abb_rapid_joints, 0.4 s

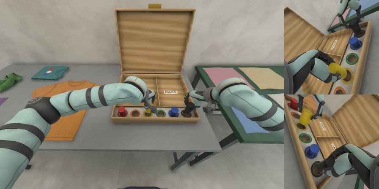R joints 41 64 -22 122 85 -89 54, 499 -233 95, 0 0 -100, 91 42 0, 31, tips 13 16 104, 17 59 106, 4 60 105. L joints 79 34 -60 109 73 -94 85, 502 -36 101, 2 -2 -100, -86 51 -3, 30, tips 13 -15 104, 19 -57 105, 4 -58 105. Torso joints 188. Base. Head 0 35. Camera 184 -1 506, 69 0 -73, 0 -100 0
T_ROB_R: MoveAbsJ [40.6,64.2,-21.6,122.1,84.9,-88.6,53.6], vmax, fine, tool0;
T_ROB_R: g_MoveTo 30.5;
T_ROB_R: Set_thumb [12.7,16.2,104.5];
T_ROB_R: Set_index [17.2,58.8,105.5];
T_ROB_R: Set_middle [3.8,59.9,104.9];
T_ROB_L: MoveAbsJ [78.8,34.1,-60.1,109.0,73.0,-93.7,84.8], vmax, fine, tool0;
T_ROB_L: g_MoveTo 29.8;
T_ROB_L: Set_thumb [13.3,-15.1,104.4];
T_ROB_L: Set_index [18.7,-56.9,105.4];
T_ROB_L: Set_middle [3.7,-58.1,105.4];
Set_torso [187.7];
Set_base [0.0,0.0,0.0];
Set_head [0.0,35.1];

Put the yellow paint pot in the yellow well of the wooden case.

T_ROB_R: g_MoveTo 15.5;
T_ROB_R: Set_thumb [13.6,32.2,101.4];
T_ROB_R: Set_index [17.1,48.4,102.5];
T_ROB_R: Set_middle [4.1,54.7,103.2];
T_ROB_L: MoveAbsJ [78.2,34.0,-60.4,109.0,72.1,-93.1,84.5], vmax, fine, tool0;
T_ROB_L: g_MoveTo 14.8;
T_ROB_L: Set_thumb [14.3,-37.0,99.3];
T_ROB_L: Set_index [17.7,-45.1,102.1];
T_ROB_L: Set_middle [4.1,-49.0,102.3];
Set_base [0.0,-0.1,0.0];
Set_head [0.2,35.1];
